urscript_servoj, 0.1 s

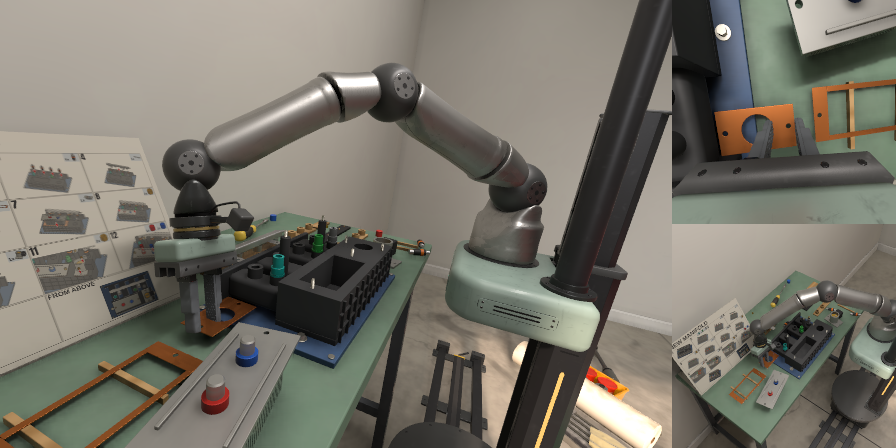R joints -39 61 13 61 5 63 -136, 456 518 30, -24 14 -96, 2 99 14, 29. Torso joints 544. Base. Camera 136 852 311, 35 -90 -26, -91 -39 12
servoj([-0.6889, 1.0646, 0.2318, 1.0637, 0.0829, 1.0950, -2.3741])
rq_move(188)
set_torso([0.544])
set_base([0.000, 0.000, 0.0000])

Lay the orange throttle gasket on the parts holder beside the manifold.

servoj([-0.6858, 1.0592, 0.2252, 1.0775, 0.0761, 1.1044, -2.3717])
rq_move(255)
